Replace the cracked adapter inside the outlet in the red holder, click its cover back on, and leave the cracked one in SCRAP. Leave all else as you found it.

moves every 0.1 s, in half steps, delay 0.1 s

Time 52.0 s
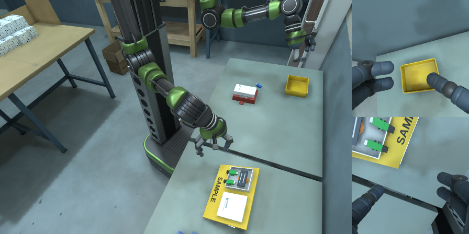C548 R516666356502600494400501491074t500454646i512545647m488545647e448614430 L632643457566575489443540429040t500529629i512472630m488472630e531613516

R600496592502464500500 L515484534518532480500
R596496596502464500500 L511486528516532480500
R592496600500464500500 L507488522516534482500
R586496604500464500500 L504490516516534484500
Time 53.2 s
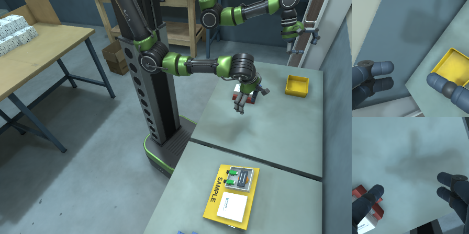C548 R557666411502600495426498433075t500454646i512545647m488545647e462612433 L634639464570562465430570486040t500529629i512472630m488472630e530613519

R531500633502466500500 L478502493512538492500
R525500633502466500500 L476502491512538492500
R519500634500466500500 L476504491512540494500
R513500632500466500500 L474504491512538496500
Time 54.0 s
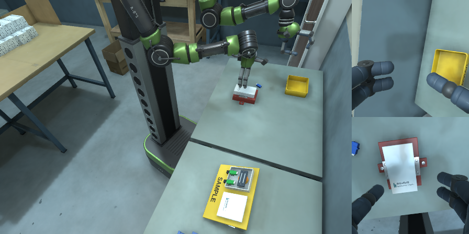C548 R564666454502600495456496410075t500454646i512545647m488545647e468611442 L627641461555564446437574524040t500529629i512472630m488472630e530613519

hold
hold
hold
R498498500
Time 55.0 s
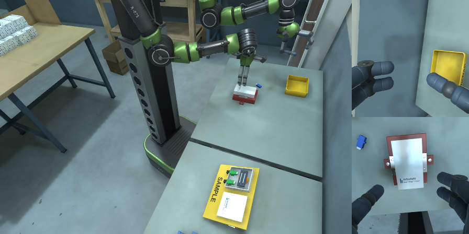C548 R564666456502600496458498409075t500454646i512545647m488545647e469611442 L626641461553565445438574527040t500529629i512472630m488472630e530613519

hold
R508524496500502500500 L498498500510514488500
R518550492 L498498500523528477500
R518576492 L498498500539548459500
R512586494t500504500i500496500m500496500 L496498500551562447500
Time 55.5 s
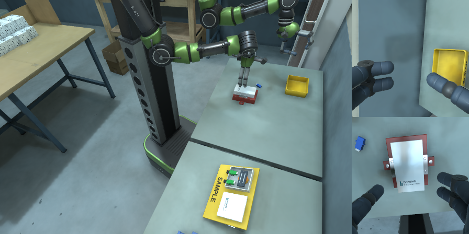C548 R565670456502600496458498409075t500454646i512545647m488545647e470610442 L626641461553564445444575534040t500529629i512472630m488472630e529613519

R504572496t500505500i500495500m500495500 L496498500560572437500
R498552498t500505500i500495500m500495500 L496496500562574435500
R496526500t500505500i500495500m500495500 L496498500564576434500
Rt500505500i500495500m500495500 L496498500564576434500
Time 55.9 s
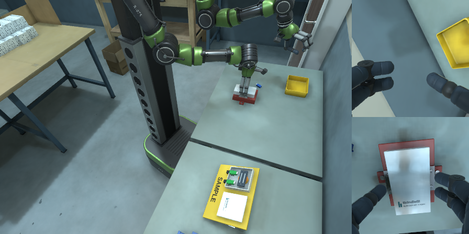C548 R567682455502600496458497409066t500458646i512541647m488541647e474609442 L626641461553564445489570571040t500529629i512472630m488472630e525614519

R498502500498500500500t500505500i500495500m500495500 L496498500564576433500
R498498500t500505500i500495500m500495500 L496498500562576433500
Rt500505500i500495500m500495500 L496498502562574433500
Rt500501500i500499500m500499500 L496498500562576433500
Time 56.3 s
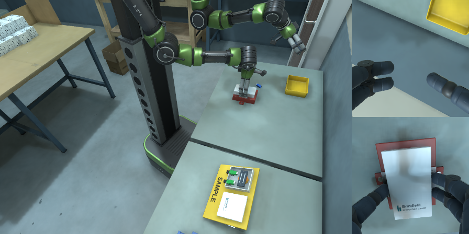C548 R567684455502600496458497410056t500463646i512536647m488536647e474609442 L626641461553565445546533582040t500529629i512472630m488472630e517615523

Rt500513497i500490498m500490498 L496498500564576434500
Rt500526493i500481496m500481496 L496498500562574435500
Rt500534488i500473493m500473493 L496498500551562443500
L496498500539548455500
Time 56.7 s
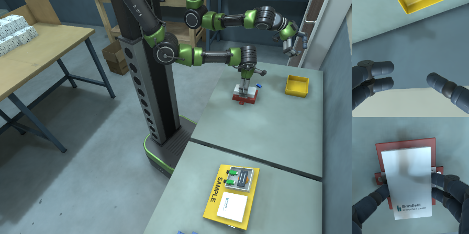C548 R567684455502600496458497410053t500465645i512534646m488535646e474609442 L626641461553565445581481555040t500529629i512472630m488472630e510615528

Rt500534488i500473493m500473493 L498498500523530473500
hold
Rt500533488m500472492
hold
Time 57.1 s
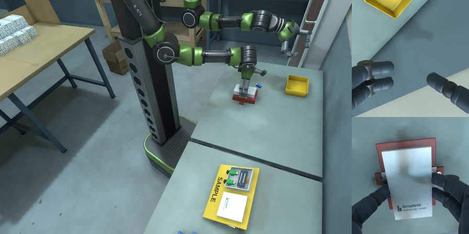C548 R567684455502600495458496410051t500466645i512534646m488534646e474609442 L626641461553565445585457531040t500529629i512472630m488472630e507615530

hold
R498492500
R498486500
R498472500
R496454496 L496496500
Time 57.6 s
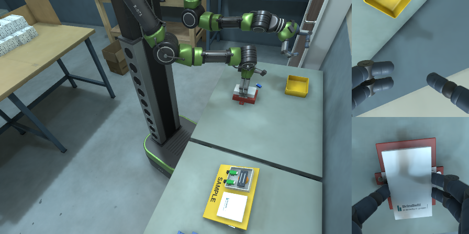C548 R567683455502600495458496410051t500466645i512534646m488534646e474609442 L626641461553564445585457531040t500529629i512472630m488472630e506615530

R490442484498500494500
R485438470494500486500 L492500498502500500500
R477450455491500476500 L474516489508504504500
R473470445485500466500 L451536477516510510500
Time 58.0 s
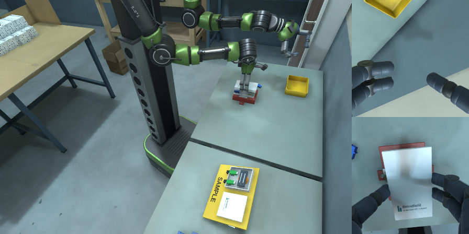C548 R566674452507600494457497410051t500466645i512534647m488534646e470610442 L625641460553565445585456531040t500529629i512472630m488472630e506615530

R471488439483500460500 L423556466526516517500
R471496437481500456500 L403566464532520521500
R471498437479500455500 L391570467535522523500
R471500437479500455500 L389570473535524523500
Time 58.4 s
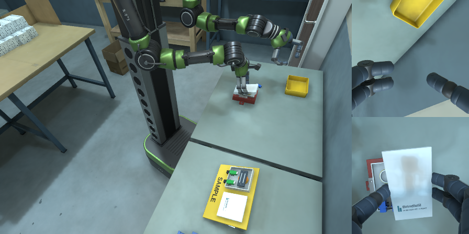C548 R563671441529594485457499410051t500466645i512534647m488534646e455614441 L613651455542577451591461517040t500529629i512472630m488472630e505615532

R471502437479498455500 L388566479535524523500
R473504437481498456500 L388564485535526523500
R473506439481498458500 L388560493536528521500
R475508441481500458500 L388556499536528521500
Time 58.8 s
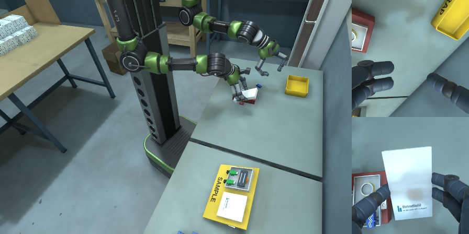C548 R559671430552581475458500409051t500466645i512534647m488534646e439615443 L594663452525590464596472497040t500529629i512472630m488472630e504614535

R477512451483500464500 L390550507536530519500
R481514462485502470500 L394546513536530519500
R489510478 L396542520536530517500
R494504490494500490500 L401538524534530517500
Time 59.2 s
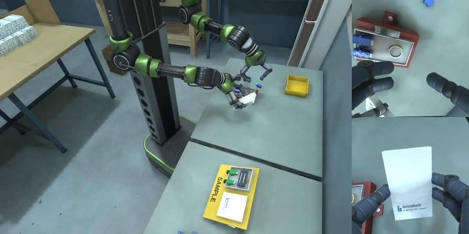C548 R556673422568566468457500410051t500466645i512534647m488534646e430615445 L575672454510598481596485475040t500529629i512472630m488472630e503614539

Ri500472492 L411530526532528515500
L427524524526524513500
R498500502500500500500 L454514517516516508500
L476506509508508504500
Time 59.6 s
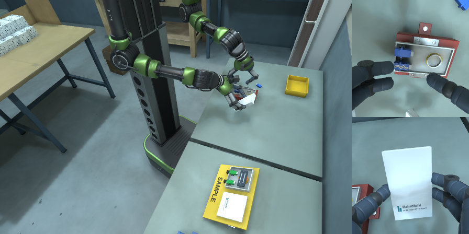C548 R556673421569564467458500409051t500466645i512534647m488534646e429615446 L561677458501600498591498459040t500529629i512472630m488472630e504614542

hold
hold
R500498500
hold
hold
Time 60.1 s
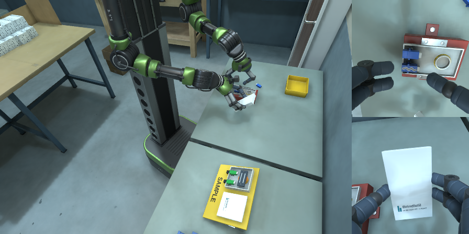C548 R556674421569564467457500410051t500466645i512534647m488534646e429615446 L559677459500600500590500457040t500529629i512472630m488472630e504613543

hold
L500500500
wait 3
L496504494498490502500
L494510486496478502500
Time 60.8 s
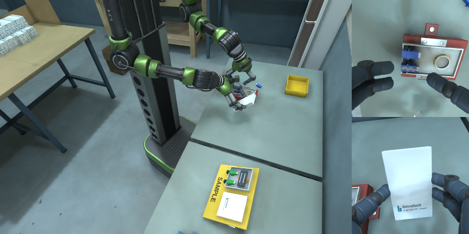C548 R556674421569564467457500410051t500466645i512534647m488534646e429615446 L559678458500600500591500457040t500529629i512472630m488472630e504614542

L493520478494466504500
L491530476494462504500
L492542482494468504500
L494550488496476504500
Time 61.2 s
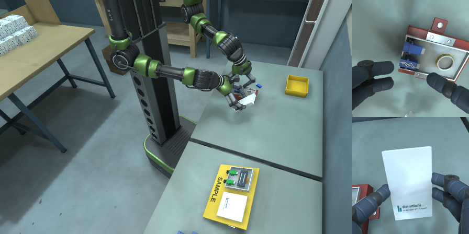C548 R556674421569564467457500410051t500466645i512534647m488534646e429615446 L558681455498600497597501475040t500529629i512472630m488472630e506614539

L496546496
L496534498498494500500
L498518500
hold
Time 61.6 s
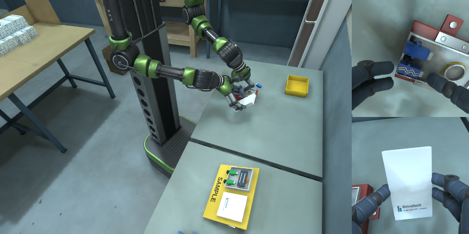C548 R556674421569564467457500410051t500466645i512534647m488534646e429615446 L557689453497600495598502483040t500529629i512472630m488472630e508615537

hold
hold
Lt500495500i500505500m500505500
hold
Lt500495500i500505500m500505500
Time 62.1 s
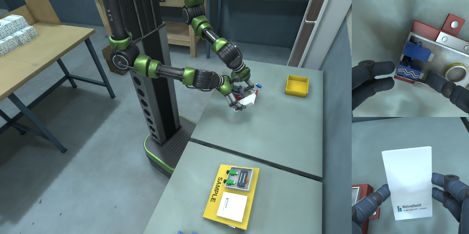C548 R556674421569564467457500410051t500466645i512534647m488534646e429615446 L558689453497600495598502483036t500527629i512474630m488474630e508615536

Lt500495500i500505500m500505500
Lt500499500i500501500m500501500
Lt500499499i500501499m500501499
Lt500497498i500502499m500501499
hold
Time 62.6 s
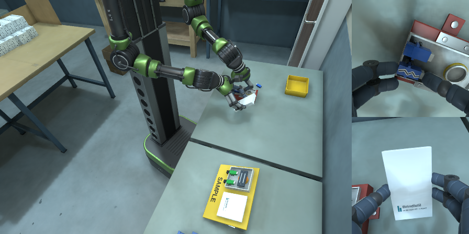C548 R556674421569564467457500410051t500466645i512534647m488534646e429615446 L557689453497600495598502483028t500523629i512477631m488478630e508615537

Lt500496499i500504499m500502500
Lt500497499
Lm500502500
Lt500497499i500505499
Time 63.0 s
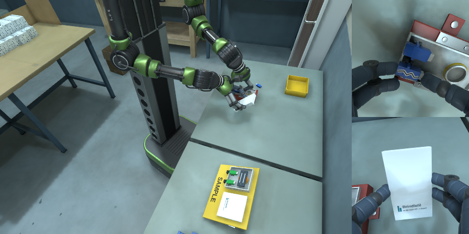C548 R556674421569564467457500410051t500466645i512534647m488534646e429615446 L558689453497600495598502483025t500521628i512477630m488480630e508615537

hold
hold
L498494502t500496499i500506498m500501500
L498486502
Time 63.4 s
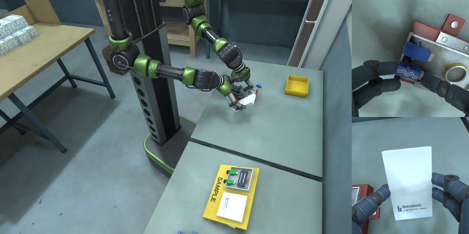C548 R556674421569564467457500410051t500466645i512534647m488534646e429615446 L558689453497600495598502483024t500521628i512478631m488481630e508615537

L498470502500498500500m500501500
L506454502500496500500m500501500
L532436503500488500500i500507498m500501500
L566430508502482500500
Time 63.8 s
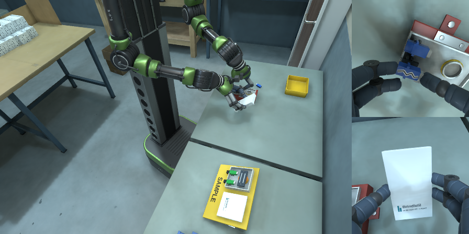C548 R556674421569564467457500410051t500466645i512534647m488534646e429615446 L558685453497600495599502484024t500520629i512478631m488482629e507614537

Rt500532490 L600442510502476500500t500495498m500501499
L620464513504474498500i500507497
L632484513504472498500
L636494513504472498500
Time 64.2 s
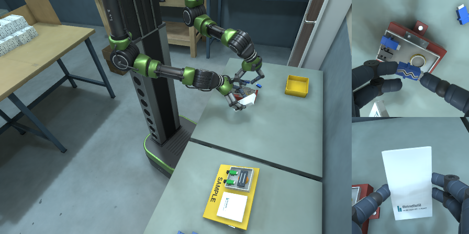C548 R556673421569564467457500410051t500466645i512534647m488534646e429615446 L572676455497600495600502496023t500520629i512478631m488483629e509615531

L638498513504472498500
L638498513502472498500
L636498513502472498500
L636498515502472498500
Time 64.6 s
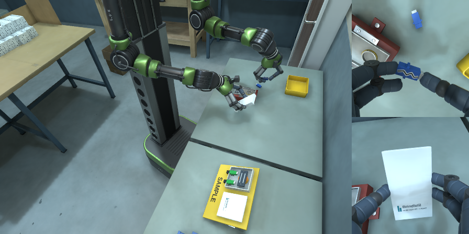C548 R556674421569564467457500410051t500466645i512534647m488534646e429615446 L595675457498600497599502512023t500520629i512478631m488483629e519615519

L636498515504474498500
L636498515504474498500
L634504513504474498500
L626510513502474498500
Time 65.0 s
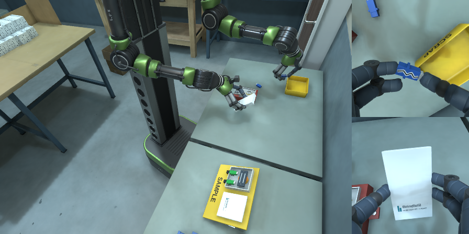C548 R556674421569564467457500410051t500466645i512534647m488534646e429615446 L619675459499600498596502528023t500520629i512478631m488483629e535611509

L596520510502478498500
L562526507502484498500
L530520505
R496498502
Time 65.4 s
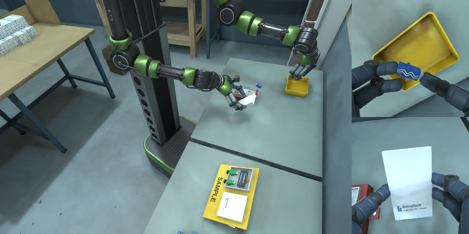C548 R556674421569564467457500410051t500466645i512534647m488534646e429615446 L637679461499600500591501540023t500520629i512478631m488483629e551603501

hold
hold
hold
hold
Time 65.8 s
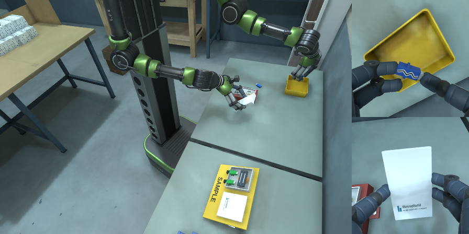C548 R556673421569564467457500410051t500466645i512534647m488534646e429615446 L638680461500600500591500542023t500520629i512478631m488483629e552602500

L500522500
L504546500500498500500
L504566502t500496499
L502570502
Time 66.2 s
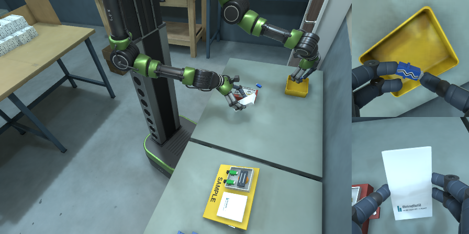C548 R556674421569564467457500410051t500466645i512534647m488534646e429615446 L639685461499600500591501542023t500520629i512478631m488483629e554601499

L500558502
L498540500
L498520500
Lt500497499i500505498
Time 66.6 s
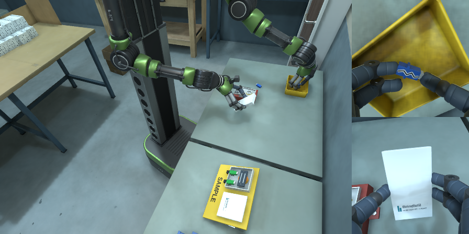C548 R556674421569564467457500410051t500466645i512534647m488534646e429615446 L639695461499600500591501542023t500520629i512478631m488483629e560596495

Lt500499499i500502499
Lt500501500i500499500m500499500
Lt500502500i500498500m500498500
Lt500503500i500497500m500496500
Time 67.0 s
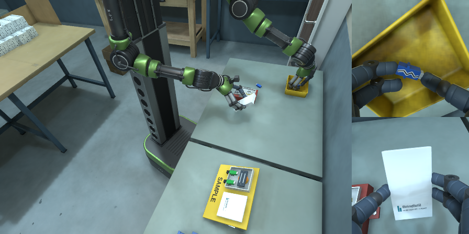C548 R556674421569564467457500410051t500466645i512534647m488534646e429615446 L639695461500600500591500542025t500522629i512477631m488483629e561595494

Lt500504500i500496500m500495500
Li500498500
Li500500499m500496501
Lt500501500i500501500
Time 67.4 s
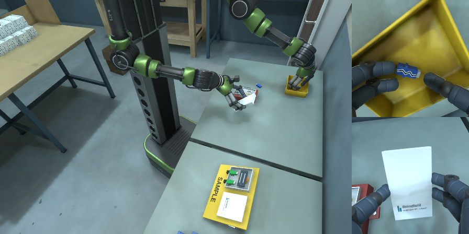C548 R556674421569564467457500410051t500466645i512534647m488534646e429615446 L639695461500600500591500542033t500526630i512473631m488478629e561595494

Li500501500m500497502
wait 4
L496496502
hold
hold
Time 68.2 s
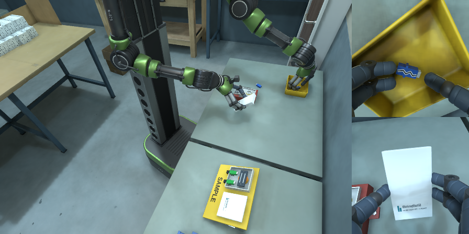C548 R556674421569564467457500410051t500466645i512534647m488534646e429615446 L639695461500600500591500542035t500526630i512474631m488475631e561595494

hold
hold
L498486500
L498472500
L496444502
